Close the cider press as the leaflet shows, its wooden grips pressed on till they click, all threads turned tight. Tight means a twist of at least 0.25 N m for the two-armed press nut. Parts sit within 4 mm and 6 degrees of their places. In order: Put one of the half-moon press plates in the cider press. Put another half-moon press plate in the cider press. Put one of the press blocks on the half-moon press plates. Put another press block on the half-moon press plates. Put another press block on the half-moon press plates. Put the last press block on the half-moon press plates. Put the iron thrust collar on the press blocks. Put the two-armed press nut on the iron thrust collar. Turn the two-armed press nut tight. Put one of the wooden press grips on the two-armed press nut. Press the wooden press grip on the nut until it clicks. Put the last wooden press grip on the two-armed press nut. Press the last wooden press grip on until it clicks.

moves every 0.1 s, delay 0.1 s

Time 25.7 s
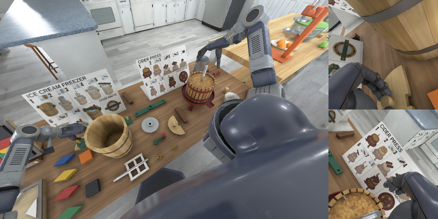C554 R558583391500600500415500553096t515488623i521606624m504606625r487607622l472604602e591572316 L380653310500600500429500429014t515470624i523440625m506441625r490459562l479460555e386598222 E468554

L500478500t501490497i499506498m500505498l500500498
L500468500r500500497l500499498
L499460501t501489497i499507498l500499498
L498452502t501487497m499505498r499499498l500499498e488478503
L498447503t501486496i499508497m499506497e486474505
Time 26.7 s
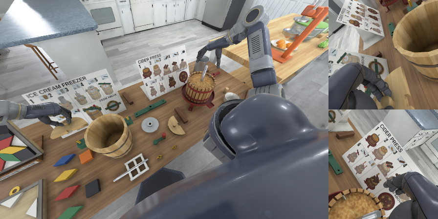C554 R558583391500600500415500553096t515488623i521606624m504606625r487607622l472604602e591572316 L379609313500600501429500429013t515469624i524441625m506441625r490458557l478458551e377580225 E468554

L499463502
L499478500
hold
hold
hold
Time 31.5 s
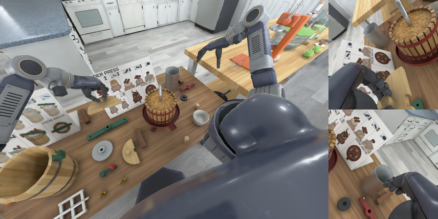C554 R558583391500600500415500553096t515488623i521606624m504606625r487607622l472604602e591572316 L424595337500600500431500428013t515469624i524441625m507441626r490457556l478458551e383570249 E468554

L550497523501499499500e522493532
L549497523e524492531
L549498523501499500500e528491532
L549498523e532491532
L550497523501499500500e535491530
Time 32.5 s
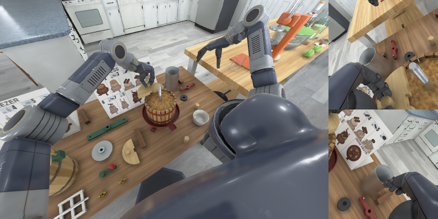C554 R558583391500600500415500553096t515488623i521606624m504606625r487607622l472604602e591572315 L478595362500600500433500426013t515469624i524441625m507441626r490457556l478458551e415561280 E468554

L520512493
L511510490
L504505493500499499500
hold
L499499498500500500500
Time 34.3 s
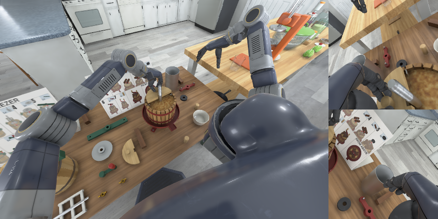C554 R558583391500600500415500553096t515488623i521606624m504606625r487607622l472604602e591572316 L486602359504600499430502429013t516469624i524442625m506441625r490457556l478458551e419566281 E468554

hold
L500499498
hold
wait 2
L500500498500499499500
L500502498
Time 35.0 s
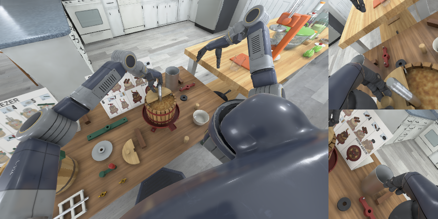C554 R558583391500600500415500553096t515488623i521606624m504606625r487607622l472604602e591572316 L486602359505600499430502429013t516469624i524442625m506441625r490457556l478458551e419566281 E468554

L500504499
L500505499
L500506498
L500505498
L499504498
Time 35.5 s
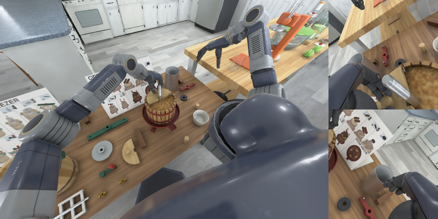C554 R558583391500600500415500553096t515488623i521606624m504606625r487607622l472604602e591572316 L486605359505600499430503428013t516469624i524442625m506441625r490457556l478458551e419568281 E468554

hold
hold
hold
R498487496t500508501i500492501m500492500r500492500l500494503 Lt500493498i499505498m500502499
R494474493t500512501i500488501m500488500r500488500l500491505 Lt500499500i500501500m500501500
R483470484t500512501i500487500m500488500r500488500 Lt500501500i500498500m500498500
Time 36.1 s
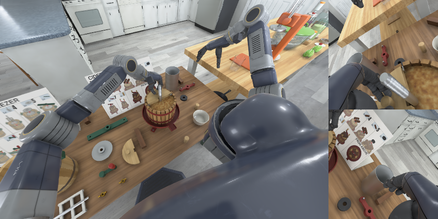C554 R558582391500600500415500553096t515490624i521603625m504604625r488604622l472603603e591571316 L486606359505600499430503428013t516470624i524442625m506441625r490457556l478458551e419568280 E468554

R473475475t500512500i500489500m500488500r500488500l501494503 L500498498t500503500i500497500m500497500
R466484467500501500500t500512500i500488500m500488500r500488500l501491503e503503495 L500493498t500504500i500496500m500496500
R461492463500502500500t500512500i500487500m500488500r500488500l500489502e503507494 L499487497t500506500i500492500m500493500r500501502l500501501
R459498461t500512500i500488500m500488500r500488500l500488501e501511495 L492482491t500502500r500503503l500500503
R459499461500501500500t500510500i500489500m500488500r500488500l500492499e498509499 L483480484500499500500r500502506l500501504
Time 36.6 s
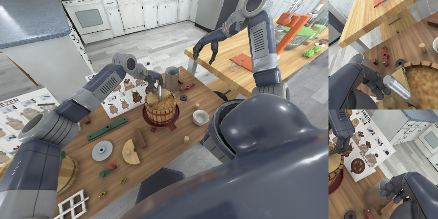C554 R543571377500600501416500555057t515511624i521581625m504583625r488583622l473587610e592571315 L486603359505600499430503428024t515475624i524436626m506436625r490458556l478458551e418567281 E468554

R458499461499502500500t500509500i500495500m500495500r500495500l500491499e498505501 L472484475500495500500i500499500r500501504l501503504
R458499461t500502500i500496500m500495500r500495500l500496500e497502504 L464490468500492500500r500500503l501502505
R458499461500501501500t500503500l500496500 L460495463500489501500r500500502
R458499461500501501500i500497500m500498500r500498500 L459496462500488501500r500500502l500500502e460500468
R459500461500502501500t501511498i500494499m500497499 L460497463499487500500r500500502l500500501
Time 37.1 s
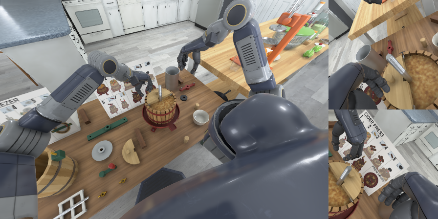C554 R521571357500600501418500557035t515521625i521570625m504571625r488571622l473575609e591573316 L471596346505600500439503421028t515475624i524432626m506432625r490460563l479461558e401567270 E468554

R460500461499502500500t500501500i500501500m500499500 L460497463499486500500r500500502l500500501
R460500461499502500500e484482521 L459497462499485501500r500500502e470502462
R459499462m500501500e480476524 L459497462499485501500e473500459
R459500462500501500500i500501500e473474526 L459497462499486501500e476501458
R459502461500502501500e466473528 L459498463499486501500e479503455
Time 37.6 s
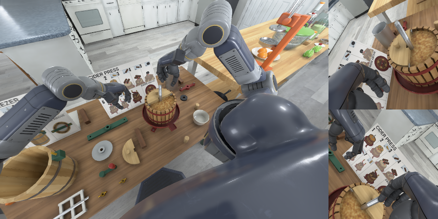C554 R499571336500600500420500559031t515524624i521570625m504570625r488571622l473573609e583565326 L449595326504600501462503408028t515475624i524432626m506432625r490460566l478461559e383568249 E468554

R459507462500502501500e461474527 L459498463499486501500e482504453
R461513463e456475524 L459497463499486501500e486503453
R464522465499502500500 L459497463499486501500e490504452
R466529468 L459497463499485501500e493504449
R470535472500502501500 L459497463499485501500e498504450
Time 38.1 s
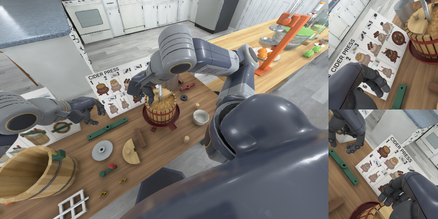C554 R477577317501600500421500562032t515523625i521570625m504570625r488571622l473573609e561551340 L427593306502600501487502401028t515475624i524432626m506432625r490460566l478461559e374570223 E468554

R475541475500502501500 L460497463499486501500e502505450
R478545478500502501500 L461497464499486500500e506505451
R480546480 L461497464499486500500e510505453
R481547481500502501500 L461497464499487501500e513506455
R481548482 L462497465499488501500e515506458
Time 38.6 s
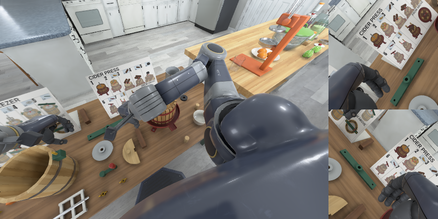C554 R463600304500600500423500564032t515523625i521570625m504570625r488571622l473573609e537553345 L405592286501600501515501401028t515475624i524432626m506432625r490460566l478461559e377573195 E468554

R481548482500502500500 L466497469499491501500e515505465
R482548482 L471497474499494501500e514505473
R482548482 L478498480499496500500e511504480
R484547484500501501500 L484499485500498500500
R488542487 L492499492
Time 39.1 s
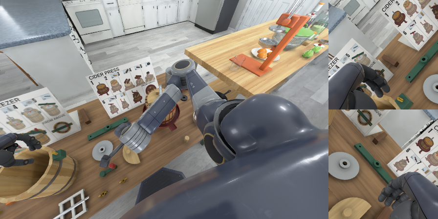C554 R452627294501600500425500566032t515523625i521570625m504570625r488571622l473573609e516567341 L387591271500600500530500405028t515475624i524432626m506432625r490460566l478461559e385577178 E468554

R491537490500501500500
R495530494 L502499500
R499522498e497510495 L502499500
R500511499e498503498
hold
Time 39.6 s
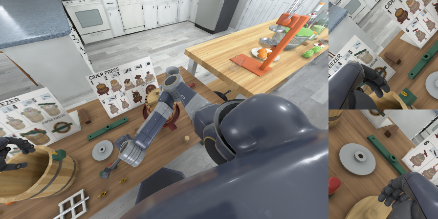C554 R448647290501600500426500567032t515523625i521570625m504570625r488571622l473573609e509579336 L385591269500600500530500405028t515475624i524432626m506432625r490460566l478461559e387577176 E468554

hold
hold
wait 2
R502499501 L503499501
hold
R502500501
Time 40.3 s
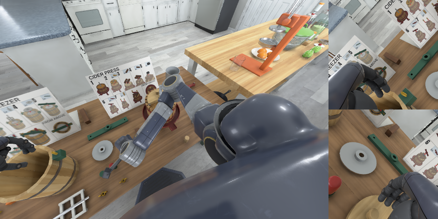C554 R448647290501600500426500567032t515523625i521570625m504570625r488571622l473573609e510579336 L385591269500600500530500405028t515475624i524432626m506432625r490460566l478461559e386577176 E468554

R502500500 L502500500
hold
hold
R501505499
R501512499500500501500t500501500r500499500l500499500
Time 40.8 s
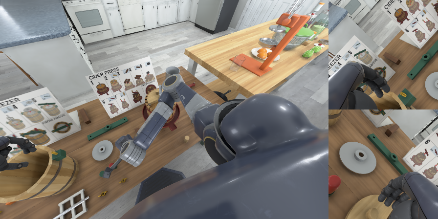C554 R448647290500600500426500567032t515523625i521570625m504570625r488571622l473573609e510579336 L385591269500600500530500405028t515475624i524432626m506432625r490460566l478461559e386577176 E468554

R501515499t500506500i500495500m500496500r500495500l500495500
R501514500r500495500
R501509500t500505500i500495500m500496500r500495500l500495500
Rt500505500i500495500m500496500r500495500l500495500
R501500500t500504500i500495500m500496500r500495500l500495500
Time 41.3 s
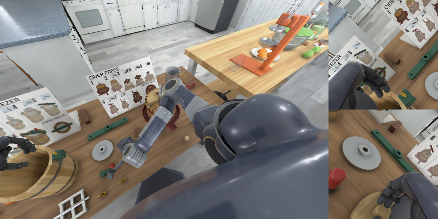C554 R448653290500600500426500567021t515529625i521565625m504566625r488565622l472567609e510582335 L385591269500600500530500405028t515475624i524432626m506432625r490460566l478461559e386577176 E468554

Rt500505500i500495500m500496500r500494500l500495500
Rt500500499i500499500m500496500r500494500l500495500
Rm500496500r500494500l500495500
Rt500503499i500497499m500501500r500497500l500496500
Rt501510498i500495498m500500499
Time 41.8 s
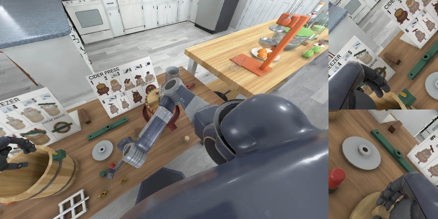C554 R448653290500600500426500567016t515530624i521562626m504561625r488556622l472559609e511582335 L385591269500600500530500405028t515475624i524432626m506432625r490460566l478461559e386577176 E468554

Rt501514497i500493498m500499499
Rt501512497
Rm500497499
Rt501509497
Re508510498
Re513518496
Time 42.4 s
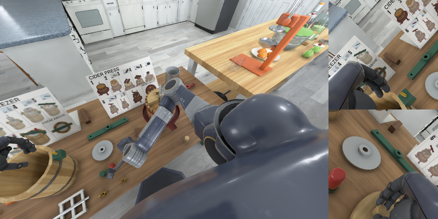C554 R448653290500600500426500567013t515533624i522561626m504562625r488556622l472558609e511583335 L385591269500600500530500405028t515475624i524432626m506432625r490460566l478461559e386577176 E468554

R501496500e512515497
R501487500
R502477501
R504467502500499500500
R507461504500495500500t501511497i499493498m500496499e507480511
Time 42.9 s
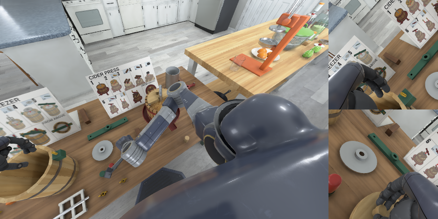C554 R448647290500600500426500567013t515533624i522561626m504562625r488556622l472558609e515587334 L385591269500600500530500405028t515475624i524432626m506432625r490460566l478461559e386577176 E468554

R510459507500489500500t501512497i499492498e517472516
R513460509500484500500t501513496i499491497m501495498e528467518
R515465511500482500500t501513496e536466516
R517470512500481500500e543465513
R518473513500481500500
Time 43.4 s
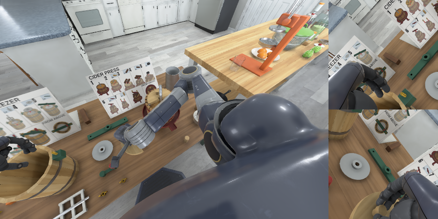C554 R454626295500600500411500546013t515534624i521561625m504562625r488556622l472558609e526572342 L385591269500600500530500405028t515475624i524432626m506432625r490460566l478461559e386577176 E468554

R519474514500481500500
R519475515500481500500
R520476515500481500500
R520476515499481500500
R520476515499481500500
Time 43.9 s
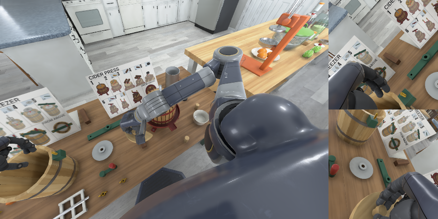C554 R464613303500600500401500512013t515534624i521561625m504562625r488556622l472558609e553553343 L385591269500600500530500405028t515475624i524432626m506432625r490460566l478461559e386577176 E468554

R520477516500481500500
R520478516500481500500
R521479517500480500500
R522481517500480500500
R523483517500480499500
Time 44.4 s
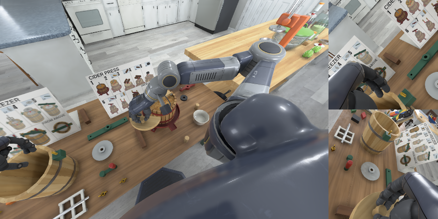C554 R474600312499600500403499476013t515534624i521561625m504562625r488556622l472558609e575546333 L385591269500600500530500405028t515475624i524432626m506432625r490460566l478461559e386577176 E468554

R525485518500480499500
R526488519499480499500e510513493
R526491519499480499500e506510497 L501499499
R526495520500480499500e501510499
R527498522500481499500e500510500
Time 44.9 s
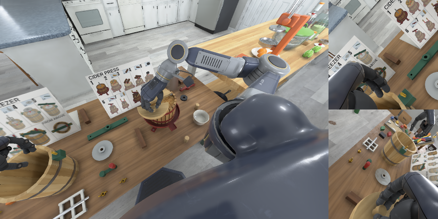C554 R487594323499600500418499443013t515534624i521561625m504562625r488556622l472558609e582554329 L385591269500600500530500405028t515475624i524432626m506432625r490460566l478461559e386577176 E468554

R528502525500481499500e498507501
R526506527500483499500e495507503
R519511528500487499500e494501505
R510515525500492499500e491500507
R502513519e489500508
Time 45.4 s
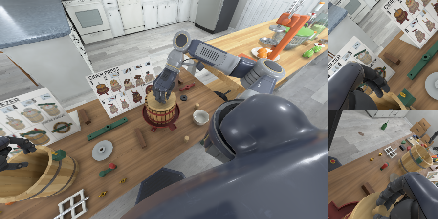C554 R499596338499600500437499422013t515534624i521561625m504562625r488556622l472558609e582557329 L385590269500600500530500405028t515475624i524432626m506432625r490460566l478461559e386577176 E468554

R498510511
R499506504
R500501500
hold
hold
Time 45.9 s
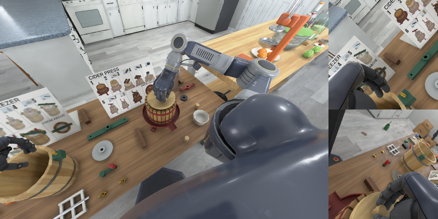C554 R499601342499600500438499421013t515534624i521561625m504562625r488556622l472558609e579558330 L385591269500600500530500405028t515475624i524432626m506432625r490460566l478461559e386577176 E468554

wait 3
R500499498
Rt502513496m500494497
hold
hold
R500501501500498501500
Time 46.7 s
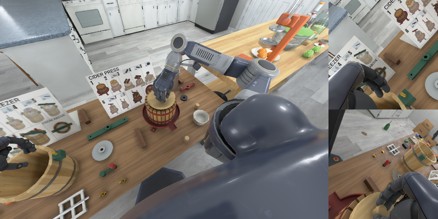C554 R499600342500600500438500421012t516534624i521561625m504561625r488556622l472558609e579558331 L385591269500600500530500405028t515475624i524432626m506432625r490460566l478461559e386577176 E468554

R500502502501497502500
R500503502501498501500
R501503500
hold
hold
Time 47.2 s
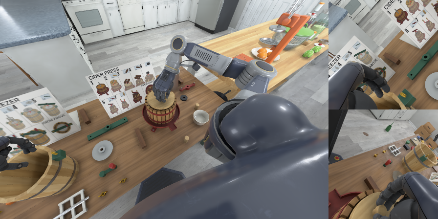C554 R498602343498600501441499419012t516534624i521561625m504561625r488556622l472558609e579560331 L385591269500600500530500405028t515475624i524432626m506432625r490460566l478461559e386577176 E468554

hold
R500500499500498500500
R499500500500497499500
R500502500
R500503499
R501505498
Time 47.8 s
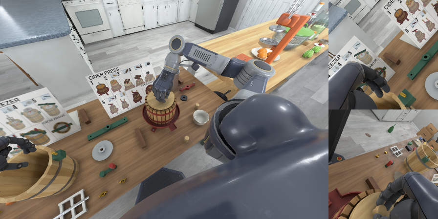C554 R498603343499600500443500418012t516534624i521561625m504561625r488556622l472558609e578560332 L385591269500600500530500405028t515475624i524432626m506432625r490460566l478461559e386577176 E468554

R501505498
R501505499
R500504500
hold
R500500499
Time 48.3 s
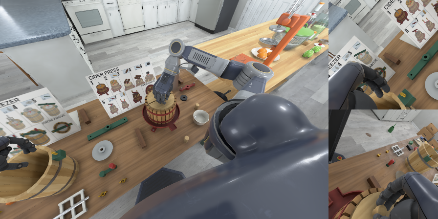C554 R498606343499600500443500418012t516534624i521561625m504561625r488556622l472558609e577562331 L385591269500600500530500405028t515475624i524432626m506432625r490460566l478461559e386577176 E468554

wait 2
Rt500506498i499496499m500497499
Rt501500500i500500501m500499500
Rt500499500i500502500m500502500r500502500l500502500
Rt500498500i500503500m500503500r500503500l500503500
Rt500497500i500504499m500504500r500505500l500505500
Rt500494500i500505500m500506500r500509500l500510500
Ri500504500m500504500r500509500
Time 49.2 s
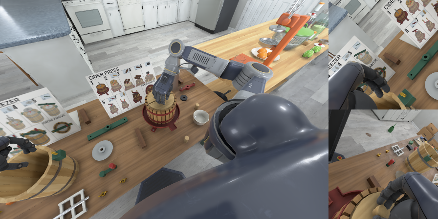C554 R498606343499600500443500418021t516530624i521565625m504565625r488560622l472562609e577562331 L385591269500600500530500405028t515475624i524432626m506432625r490460566l478461559e386577176 E468554

Rt499497500r500507500l500507500
Rr500504500
hold
hold
R501499499
R501496499
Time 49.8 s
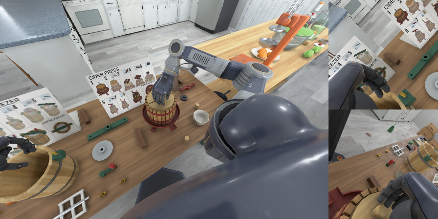C554 R498606343499600500443500418028t515525625i521568626m504568625r488569622l472571609e578562331 L385591269500600500530500405028t515475624i524432626m506432625r490460566l478461559e386577176 E468554

R501490499e500491501
R502486495501501500500
R505485488500503500500
R504487486500508500500
R498489491500514500500
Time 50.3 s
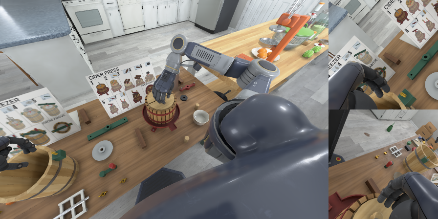C554 R499600339499600501438500421028t515525625i521568626m504568625r488569622l472571609e581558329 L385591269500600500530500405028t515475624i524432626m506432625r490460566l478461559e386577176 E468554

R493492497500518500500
R491495501500519500500e508494494
R492497502500518500500e508493494
R492498502500518500500e507494495
R492498502500519501500e507495495
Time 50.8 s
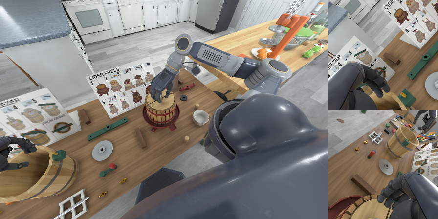C554 R495597340500600501415501447028t515525625i521568626m504568625r488569622l472571609e585555326 L385591269500600500530500405028t515475624i524432626m506432625r490460566l478461559e386577176 E468554

R492498502500519501500
R492498502500518500500
R493498503500518500500
R492498503500519500500
R492499503500519500500e503488497
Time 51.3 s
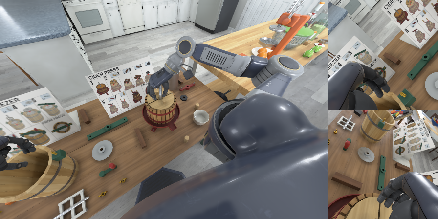C554 R491596341500600501403500476028t515525625i521568626m504568625r488569622l472571609e587552324 L385591269500600500530500405028t515475624i524432626m506432625r490460566l478461559e386577176 E468554

R492499503500518501500e502484497
R493499503500518501500
R493499503500519500500
R492499503500519500500
R492499503501518500500e494484502
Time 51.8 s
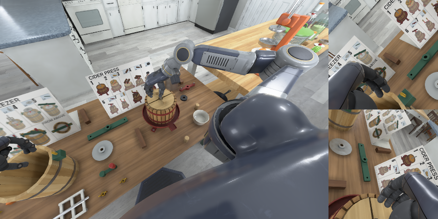C554 R486596343500600500401500512028t515525625i521568626m504568625r488569622l472571609e587544323 L385591269500600500530500405028t515475624i524432626m506432625r490460566l478461559e386577176 E468554

R492499503501519500500e494491504
R492499502500519500500e491497507
R492498503500519501500e491500508
R493498504500519501500e490502509
R493499503500519500500e487505512
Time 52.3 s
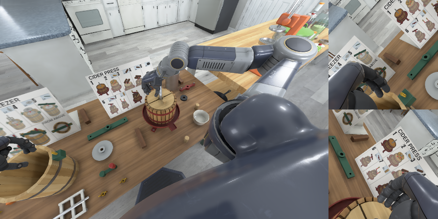C554 R481596346500600501411500545028t515525625i521568626m504568625r488569622l472571609e584540325 L385591269500600500530500405028t515475624i524432626m506432625r490460566l478461559e386577176 E468554

R492499503500518500500e484509514
R491499504500519500500e483508515
R489499505500518500500e479501515
R486498506500515500500e476497515
R481498508500511500500e473496515
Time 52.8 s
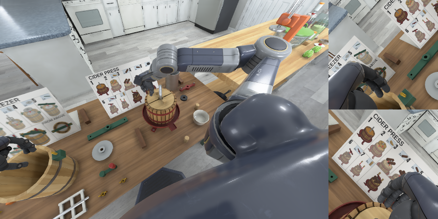C554 R476595348500600500431500572028t515525625i521568626m504568625r488569622l472571609e575542332 L385591269500600500530500405028t515475624i524432626m506432625r490460566l478461559e386577176 E468554

R475498511e470495514
R470497514
R467497515
R470497514
R477497511
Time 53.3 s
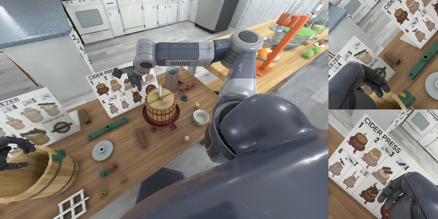C554 R459594356501600499436501577028t515525625i521568626m504568625r488569622l472571609e555541341 L385591269500600500530500405028t515475624i524432626m506432625r490460566l478461559e386577176 E468554

R486498507
R494499502
hold
hold
hold
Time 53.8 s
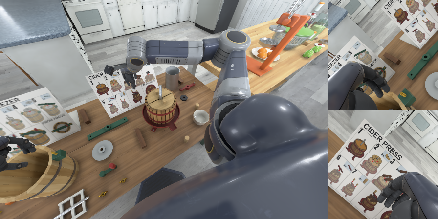C554 R455593358500600500436500577028t515525625i521568626m504568625r488569622l472571609e551542342 L385591269500600500530500405028t515475624i524432626m506432625r490460566l478461559e386577176 E468554

hold
hold
B500505500
B500515500
B500526500
B500535500
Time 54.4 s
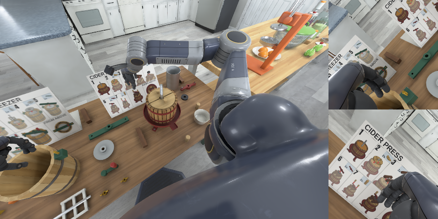C554 R454594358500600500436500577028t515525625i521568626m504568625r488569622l472571609e551542342 L385590269500600500530500405028t515475624i524432626m506432625r490460566l478461559e386577175 E468554

B501544500
B501551500
B501557500
B501561500
B501563500
